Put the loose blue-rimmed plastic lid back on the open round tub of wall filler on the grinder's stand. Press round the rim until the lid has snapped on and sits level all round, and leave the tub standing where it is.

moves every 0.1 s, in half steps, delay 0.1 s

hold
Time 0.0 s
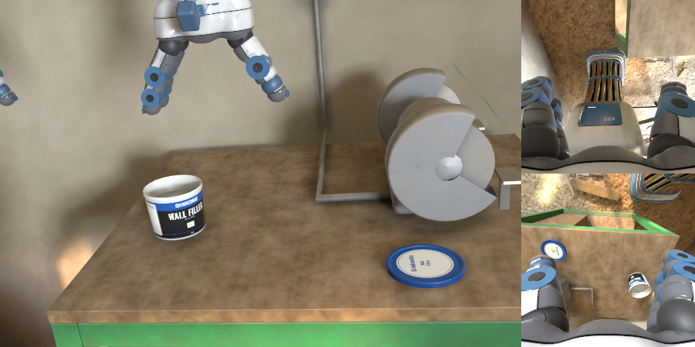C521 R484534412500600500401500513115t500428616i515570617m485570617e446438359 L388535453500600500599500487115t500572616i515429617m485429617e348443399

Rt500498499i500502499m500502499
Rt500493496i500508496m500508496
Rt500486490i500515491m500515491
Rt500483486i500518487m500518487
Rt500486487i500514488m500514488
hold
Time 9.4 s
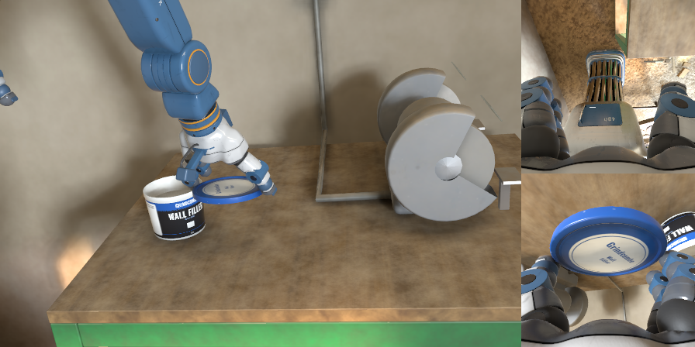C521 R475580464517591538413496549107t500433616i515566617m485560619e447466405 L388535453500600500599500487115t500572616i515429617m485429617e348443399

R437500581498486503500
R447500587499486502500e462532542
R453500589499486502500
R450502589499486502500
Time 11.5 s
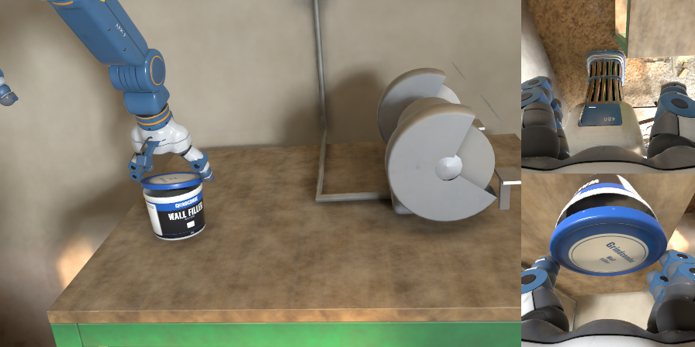C521 R450589500506594535405495529107t500433616i515566617m485560619e432489423 L388535453500600500599500487115t500572616i515429617m485429617e348443399

R498498492
R499500494503500499500
R499502494506500499500
R499504494509500496500
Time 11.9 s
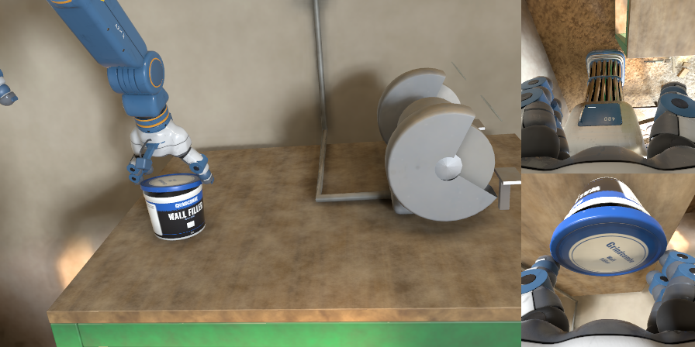C521 R450589499506593536405495529107t500433616i515566617m485560619e432487422 L388535453500600500599500487115t500572616i515429617m485429617e348443399

R499504494514500497500
R500504496515500498500
R500504496514500497500t500503501i500493502
R499502497508500498500t500501500i500498501
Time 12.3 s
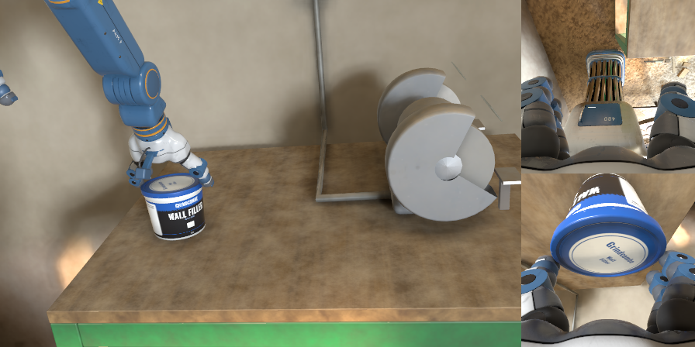C521 R450590498508589546404494529107t500433616i515566617m485560619e433485421 L388535453500600500599500487115t500572616i515429617m485429617e348443399

Rt500499500i500501500
Rt500499500i500501500m500502500
Rt500498500i500502500m500503500
Rt500497500i500502500m500504500
Rt500495499i500505499m500508499
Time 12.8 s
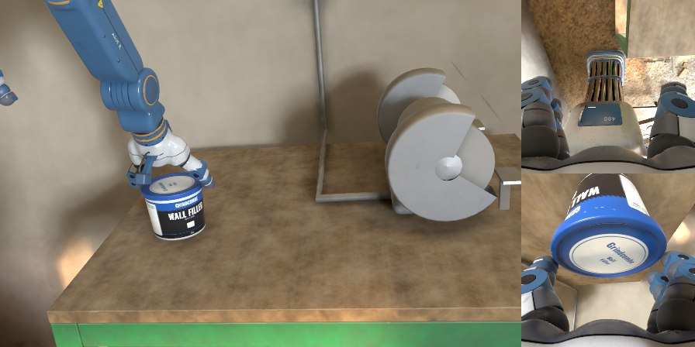C521 R450591498508588548404494529113t500431615i514569617m485563618e433485421 L388535453500600500599500487115t500572616i515429617m485429617e348443399

Rt500494497i501506498m500510497
Rt500495498m500509497
hold
Ri500501500
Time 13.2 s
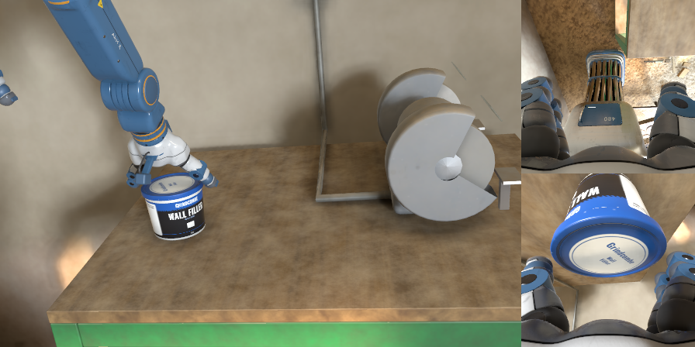C521 R450591498508588548404494529115t500424613i515574615m485572616e433485421 L388535453500600500599500487115t500572616i515429617m485429617e348443399

Rm500502499
hold
R500490500486500503500
R501480503472500506500t500505503i500497502m500498501
R500476504467500507500t500511503i500491502m500493502
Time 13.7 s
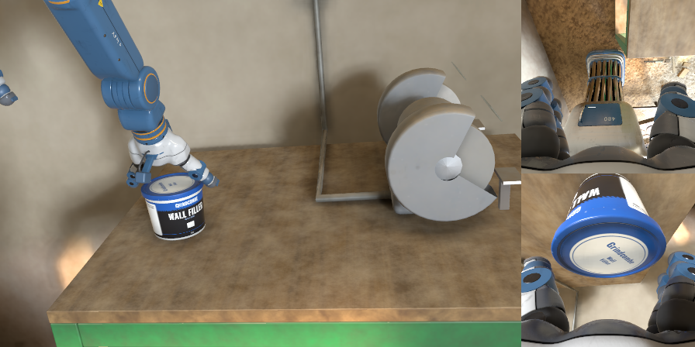C521 R450590498508590544404494529115t500424613i515575615m485574615e433485421 L388535453500600500599500487115t500572616i515429617m485429617e348443399

R501478503464500508500t500514502i500486502m500489502
R501486503465500506500m500492501
R501496503468500506500t500504499i500495500m500494500
R500500500481500504500t500503500i500496500m500495500
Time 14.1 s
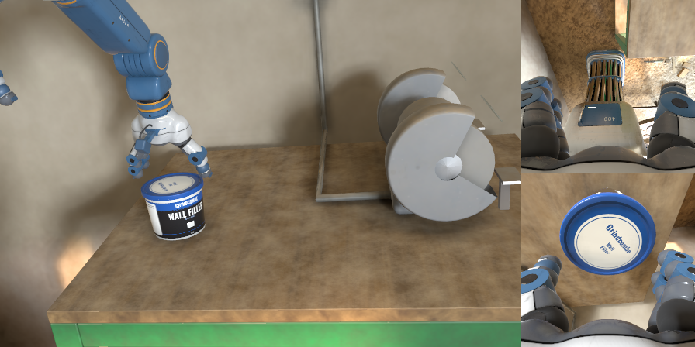C521 R450585499502599516405497530103t500437616i515562618m485564617e431497425 L388535453500600500599500487115t500572616i515429617m485429617e348443399

Rt500501500i500499500m500498500
Rt500505501i500496501m500497501
Rt500504500i500496500m500495500
Rt500509500i500491500m500490500
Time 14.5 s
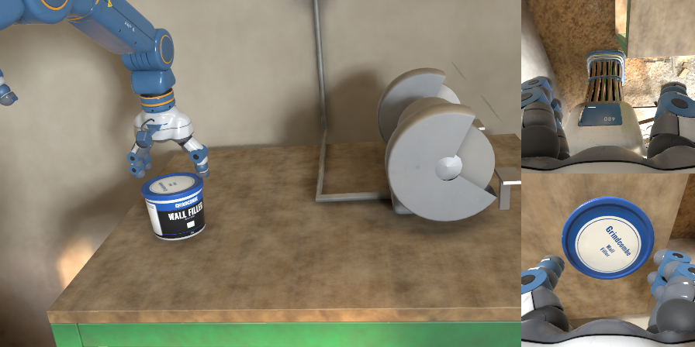C521 R450586499500599511405497530099t500439616i515560618m485561617e431499425 L388535453500600500599500487115t500572616i515429617m485429617e348443399

Rt500511500i500490500m500489500
Rt500507500i500494500m500493500
Rt500502500i500499500m500498500
Rt500500499i500499500m500498500
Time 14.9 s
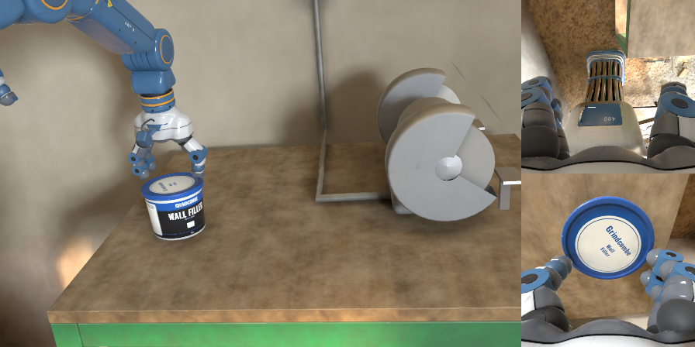C521 R450586499500599511405497530079t500449616i515551618m485551617e431499425 L388535453500600500599500487115t500572616i515429617m485429617e348443399

Rt500503500i500496500m500495500
hold
Rt500503500i500496500
Rt500502500i500499500m500499500
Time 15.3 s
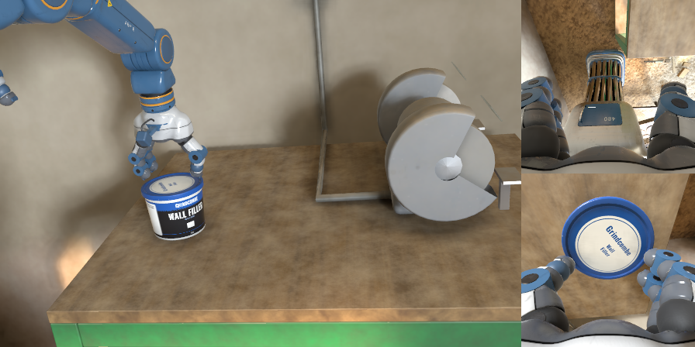C521 R450586499500599511405497530074t500451616i515548618m485547617e431499425 L388535453500600500599500487115t500572616i515429617m485429617e348443399

Ri500499500m500499500
Rt500502500i500499500m500498500
Rt500501500m500499500
hold
Rt500499500
R498500499
R498508499
R498516499
R501520498
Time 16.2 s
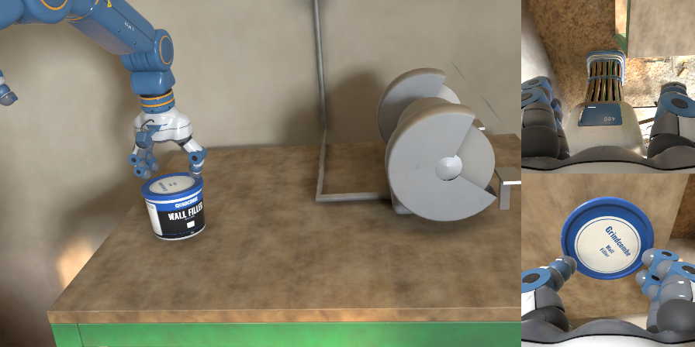C521 R450586499500599511405497530072t500452616i515547618m485546617e431499425 L388535453500600500599500487115t500572616i515429617m485429617e348443399

R501522498
R499530497
R499540497i500499500
R501542498t500501500
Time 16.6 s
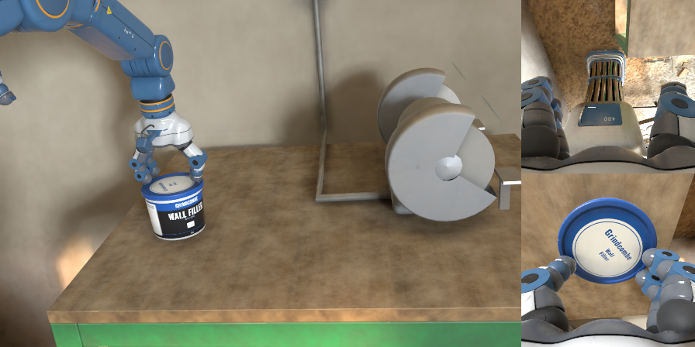C521 R449588499501599512405498530072t500452616i515547617m485546617e430502426 L387535453500600500599500487115t500572616i515429617m485429617e348443399

hold
hold
R502518497
R502498497498502503500i499498501
